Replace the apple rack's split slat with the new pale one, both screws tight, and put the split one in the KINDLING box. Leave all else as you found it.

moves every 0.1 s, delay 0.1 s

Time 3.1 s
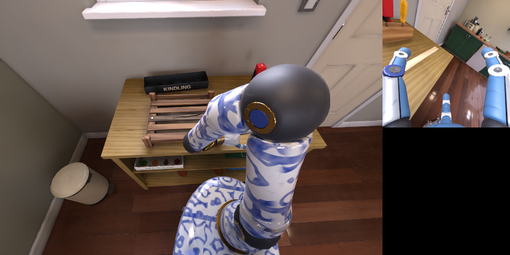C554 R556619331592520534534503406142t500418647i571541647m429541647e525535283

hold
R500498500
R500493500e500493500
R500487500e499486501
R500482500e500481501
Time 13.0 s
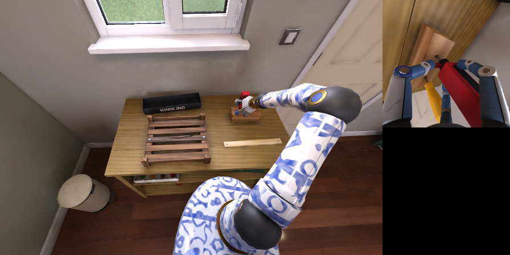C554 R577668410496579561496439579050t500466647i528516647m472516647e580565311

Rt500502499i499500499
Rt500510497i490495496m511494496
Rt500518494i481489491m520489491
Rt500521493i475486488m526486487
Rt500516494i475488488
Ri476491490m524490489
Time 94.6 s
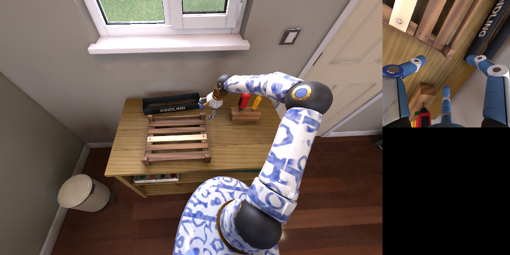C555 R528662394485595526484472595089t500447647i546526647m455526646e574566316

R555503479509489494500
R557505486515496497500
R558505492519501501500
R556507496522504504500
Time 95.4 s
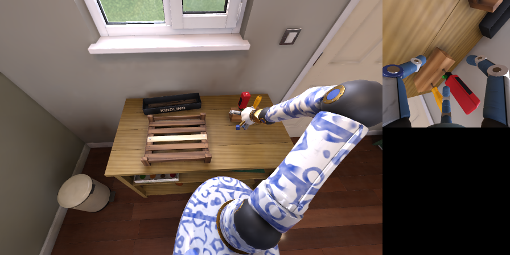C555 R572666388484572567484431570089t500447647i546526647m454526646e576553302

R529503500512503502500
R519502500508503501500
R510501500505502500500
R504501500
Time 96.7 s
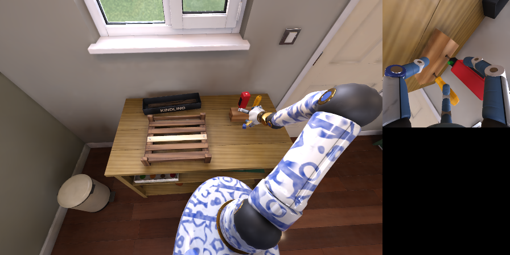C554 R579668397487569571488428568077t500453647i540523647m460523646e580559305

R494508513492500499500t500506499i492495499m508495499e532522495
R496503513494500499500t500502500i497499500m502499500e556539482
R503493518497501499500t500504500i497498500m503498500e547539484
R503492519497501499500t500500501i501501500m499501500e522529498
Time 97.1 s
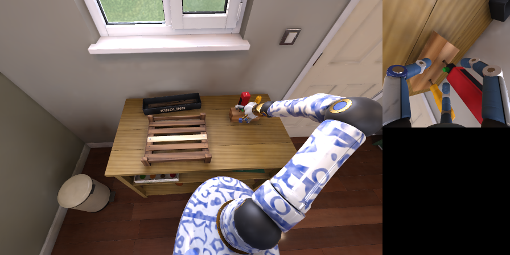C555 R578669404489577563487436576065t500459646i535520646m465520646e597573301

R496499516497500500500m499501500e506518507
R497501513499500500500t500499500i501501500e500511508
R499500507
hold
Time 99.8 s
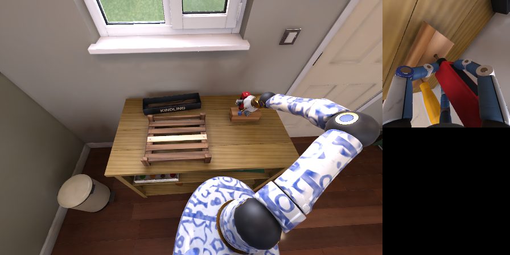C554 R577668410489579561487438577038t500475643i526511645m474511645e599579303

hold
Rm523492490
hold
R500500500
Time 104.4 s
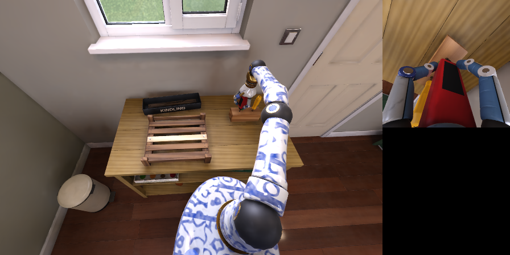C555 R577667413500600499483501599040t500474646i527515646m476513646e570600332

R500489500501500500500
R500477500t500531482
R500466499
R497456497502501499500
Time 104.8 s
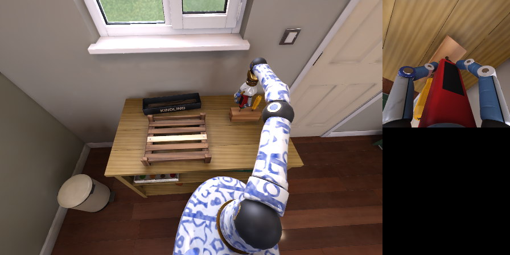C555 R576663412500600500483500599040t500475646i527515646m476513646e570597332

R493449494502504499500e505472490
R483457486501510500500e509468484
R469478477500517501500
R458493468500522501500
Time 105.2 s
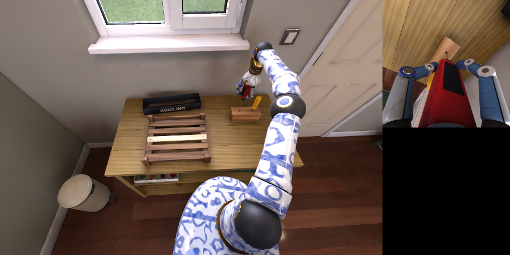C555 R571642408501600502494498600040t500475646i527515646m476513646e574580324

R455498465500524501500
R454499464499525501500
R454499464499526502500
R453499464499526502500e491474485
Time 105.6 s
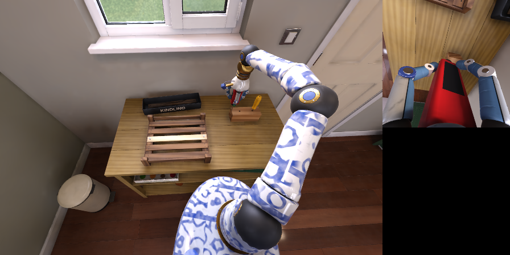C554 R553642395502600502526498597040t500475646i527515646m476513646e575568316

R453498464499525502500
R455500466499524502500
R456503467498522501500
R461509470498516501500
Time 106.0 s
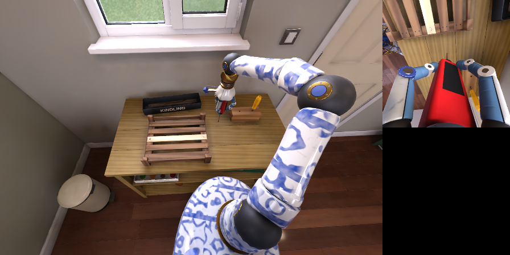C554 R531643377501600501564499577040t500475646i527515646m476513646e566554309

R468516476499508501500e490495500
R478518483500503501500i460479474m538481473
R486514489
R491508493
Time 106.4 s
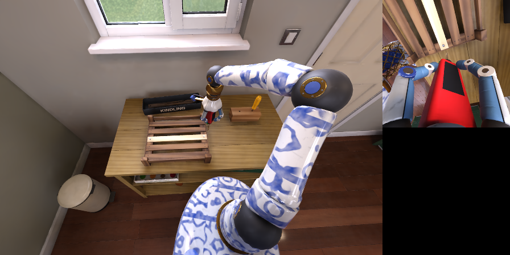C555 R519650368500600500572500569040t500475646i527515646m476514646e562553309

hold
hold
hold
hold
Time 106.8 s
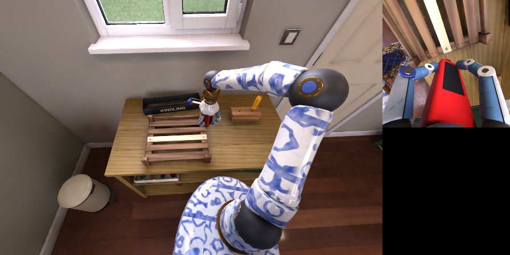C555 R517651367500600500572500569040t500475646i527515646m476514646e562553309

R500501501499500501500
R499504502499500503500
R499506502499500503500
R499506501499500502500
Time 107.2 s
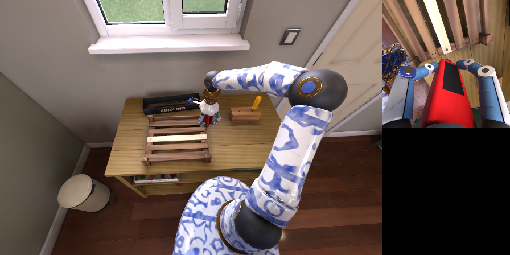C555 R517652367498600499572502569040t500475646i527515646m476514646e563554310

R499506501
R500505501500500501500
R500502500
R500500499
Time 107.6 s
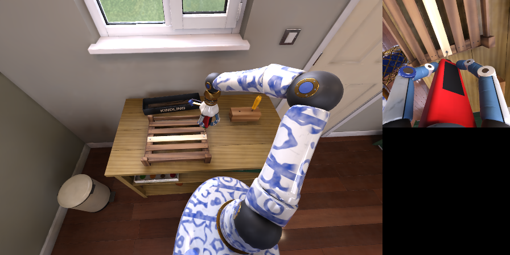C555 R517656368496600498572505569040t500475646i527515646m476514646e564556312

hold
hold
hold
R500501500
R500504499
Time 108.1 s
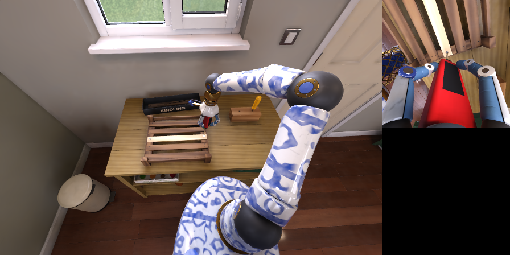C554 R516656368496600498572505569040t500475646i527515646m476514646e564556312

R500506499i460480474m539481473
R500506499
R500506500
R500507500
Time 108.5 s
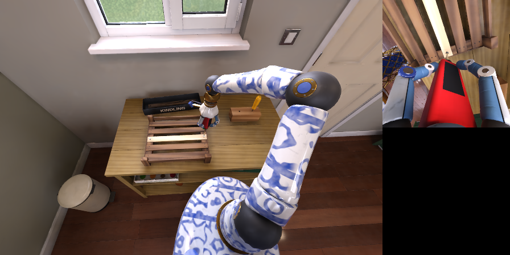C554 R516658368496600498572504569040t500475645i527515646m476514646e564557313

R500508500
Ri461478474m537479474
R500508500
hold
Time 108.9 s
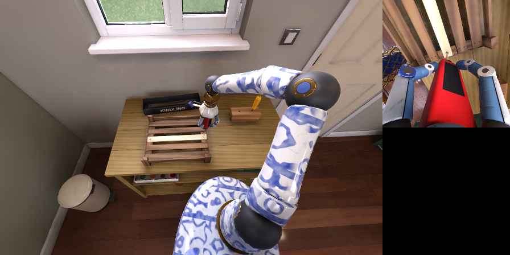C554 R516658368496600498572504569040t500475645i527515646m476513645e563557313

R500508500
hold
hold
hold
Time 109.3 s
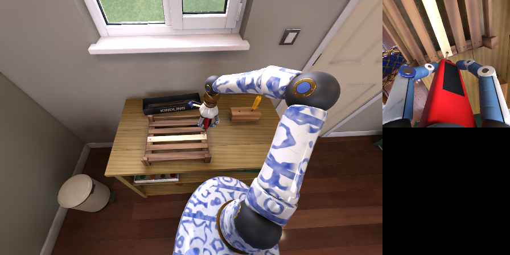C554 R516658368496600498572504569040t500475645i527515646m476513645e563557313

hold
R500508500
hold
R500508500
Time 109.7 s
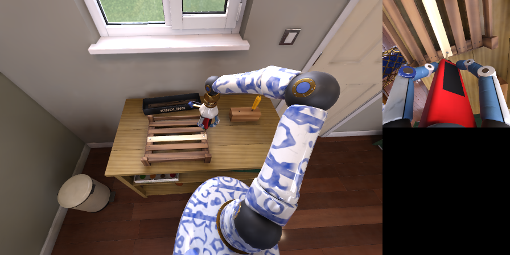C554 R516658368496600498572504569040t500475645i527515646m476513645e563557314

hold
R500508500
hold
R500508500
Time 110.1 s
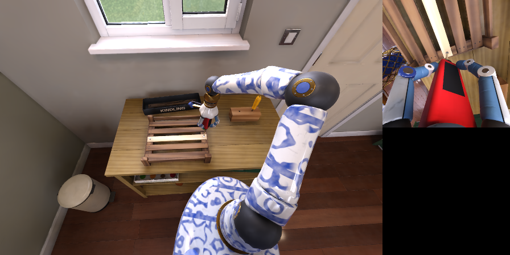C554 R516659368496600498572504569040t500475645i527515646m476513645e563557314

hold
R500508500
hold
R499508500
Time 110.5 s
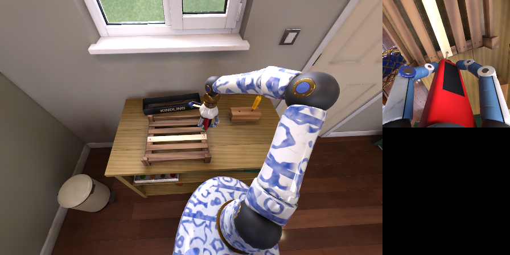C554 R516659368496600498572504569040t500475645i527515646m476513645e563557314

hold
R500509500
hold
hold
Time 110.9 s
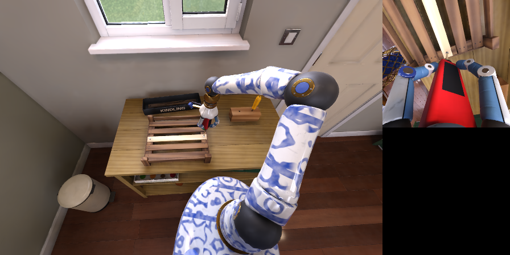C554 R516659368496600498572504570040t500475645i528513646m477515645e563557314

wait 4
R499509501
hold
hold
R500508501500500501500
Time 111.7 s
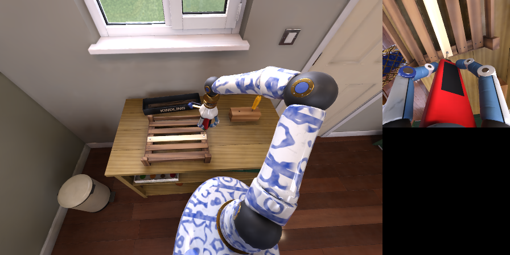C554 R516659368496600498571504570040t500475645i528514646m477515645e563557314

R500508501500498501500
R500508501500496501500
R500508500500494501500
R499507500500494500500
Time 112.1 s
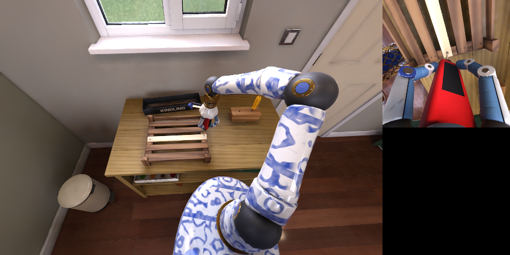C554 R516659368496600498567504574040t500475645i527515646m476513645e564558314

R499507500500495500500
hold
hold
R500503500
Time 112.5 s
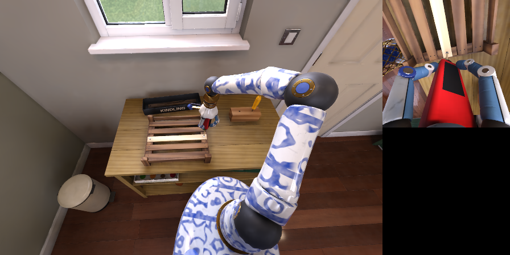C554 R516659368496600498563504578040t500475645i527515646m476513645e564558314

R500498500
R500493500
R500488500
R500486500
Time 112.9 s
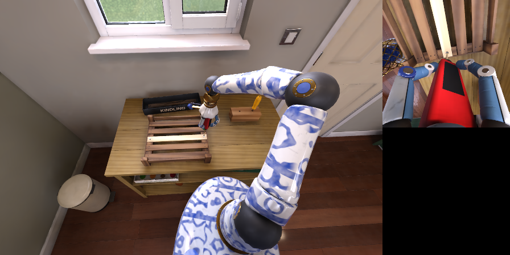C555 R516657367496600498562504578040t500475645i527515646m476513645e564557312

R499486500
R492487499500502500500
R483488499500504500500e492499502
R467492498499508500500
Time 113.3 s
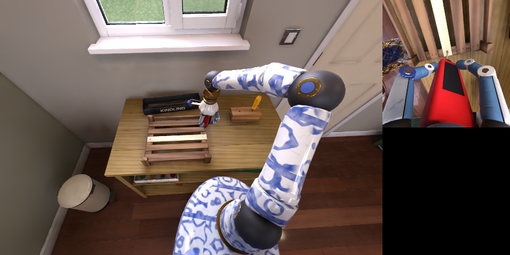C554 R514652367496600498564504577040t500475645i527515646m476513645e562555312

R453497497499511500500
R444498497500513500500
R441498496500513500500e464505512
R441498496501513500500e463508512
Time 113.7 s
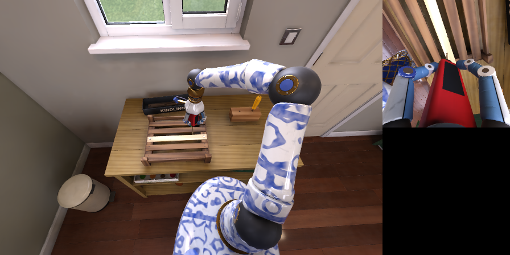C555 R496650366496600498575505566040t500475645i527515646m476513645e551555315

R441499496501514500500
R441499495500514501500
R441498496500514501500
R442498496501514500500e457516505
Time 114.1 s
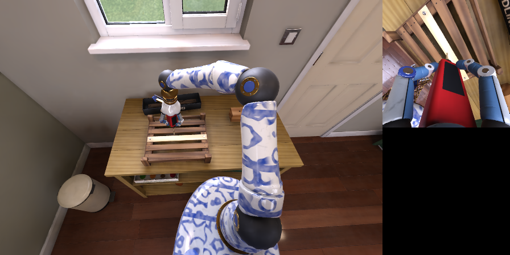C555 R469650365496600499587504549040t500475645i527515646m476513645e533559320

R443498496501513500500
R449498497500512501500
R457499497501510501500
R473503498501506501500
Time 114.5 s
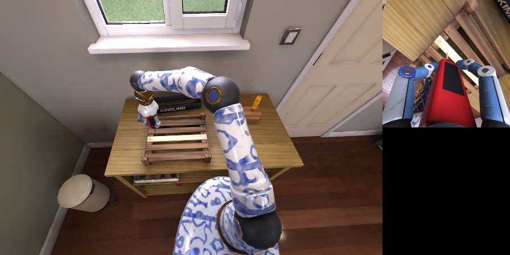C555 R442649363496600499596504528040t500475645i527515646m476513645e510569321

R487506499501503501500
R496504500
hold
hold
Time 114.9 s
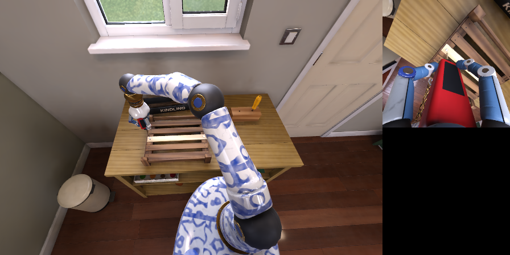C555 R436652362495600500597504524040t500475645i527515646m476513645e507571321

hold
R499503502499500500500
R497508503
R498510502
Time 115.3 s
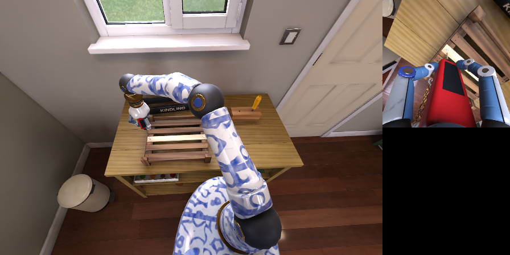C554 R436652363495600500597505524040t500475645i527515646m476513645e506572321

R500508501
R501504500
hold
hold
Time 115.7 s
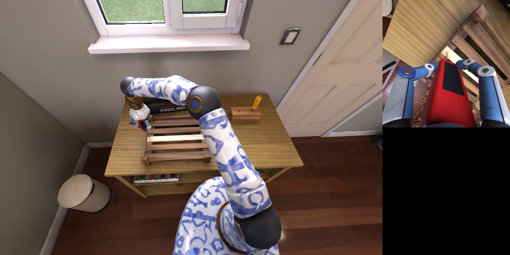C555 R435656363495600500597505524040t500475645i527515646m476513645e505574322

hold
R500500500
R500503499
R500505499
R500505500
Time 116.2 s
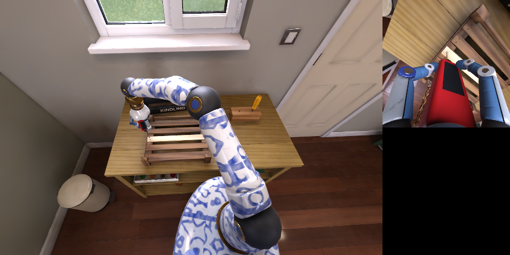C555 R435657363495600500597505524040t500475645i527515646m476514645e505574322

R500507500
R500508500
R500509500
hold
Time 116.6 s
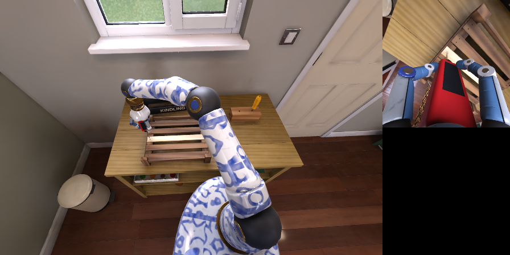C554 R435658363495600500597505524040t500475645i527515646m476513645e504575323

R500510500
hold
hold
hold
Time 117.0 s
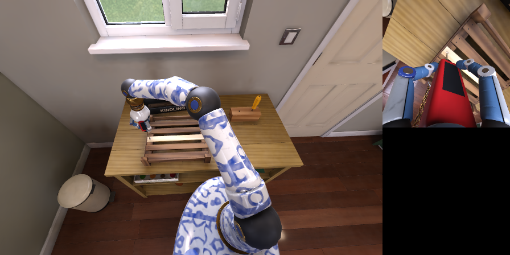C554 R435658363495600500597505524040t500475645i527515646m476513645e504575323

hold
hold
R500510500
hold
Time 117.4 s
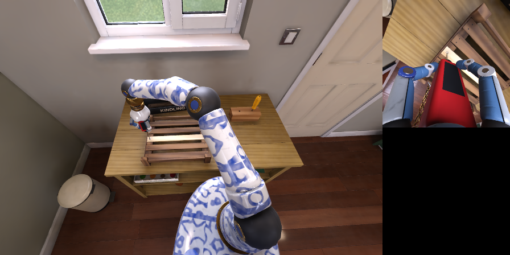C554 R435658363495600500597505524040t500475645i527515646m476513645e504575323

hold
R499510500
hold
R500510500
